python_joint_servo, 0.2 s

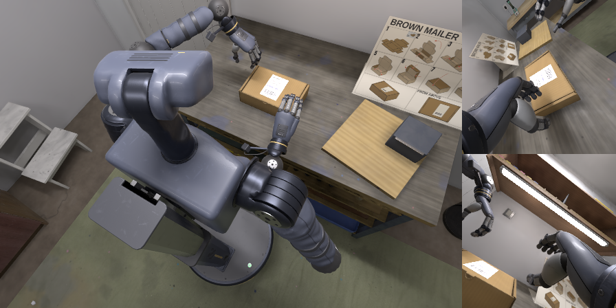R joints -7 35 -46 136 101 48 -96, 435 -102 976, 92 13 -37, 37 5 93, 62, tips 15 9 125, 21 85 125, 4 85 125, -13 86 122, -27 88 109. L joints 74 38 -67 79 102 -77 -51, 579 145 953, 0 4 -100, -5 100 4, 53, tips 15 -13 125, 21 -80 125, 4 -81 125, -13 -81 121, -27 -83 110. Torso joints 670. Base. Camera -80 -258 1722, 32 29 -90, 49 -86 -11
right.servo_j([-0.119, 0.608, -0.795, 2.376, 1.767, 0.832, -1.676])
right.gripper.move(0.062)
right.move_thumb(0.015, 0.009, 0.125)
right.move_index(0.021, 0.085, 0.125)
right.move_middle(0.004, 0.085, 0.125)
right.move_ring(-0.013, 0.086, 0.122)
right.move_little(-0.027, 0.088, 0.109)
left.servo_j([1.288, 0.663, -1.171, 1.379, 1.772, -1.343, -0.885])
left.gripper.move(0.053)
left.move_thumb(0.015, -0.013, 0.125)
left.move_index(0.021, -0.080, 0.125)
left.move_middle(0.004, -0.081, 0.125)
left.move_ring(-0.013, -0.081, 0.121)
left.move_little(-0.027, -0.083, 0.110)
torso.move(0.670)
base.move(0.000, 0.000, 0.000)

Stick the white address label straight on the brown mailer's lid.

right.servo_j([-0.120, 0.611, -0.792, 2.375, 1.767, 0.832, -1.670])
right.move_thumb(0.015, 0.008, 0.125)
right.move_index(0.021, 0.086, 0.125)
left.servo_j([1.267, 0.726, -1.136, 1.407, 1.801, -1.342, -0.909])
left.move_middle(0.004, -0.080, 0.125)
left.move_ring(-0.013, -0.082, 0.122)
left.move_little(-0.027, -0.082, 0.109)
